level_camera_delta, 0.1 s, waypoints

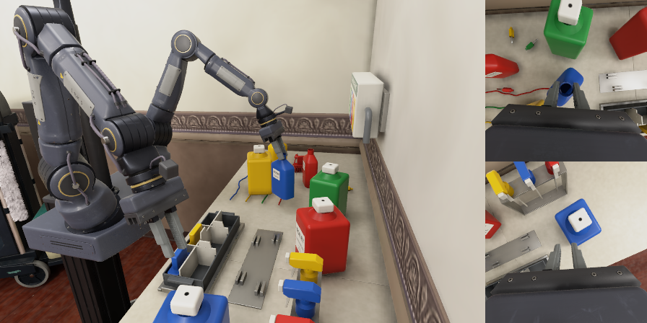R -143 341 466, 30 93 -23, -60 0 -80, 20. L 130 370 1029, 36 91 -18, -44 0 -90, 26. Base. Camera 593, -2 35 94, 100 4 0

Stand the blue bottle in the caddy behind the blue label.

R500500500500499500500 L448484428500505500492 B500500500
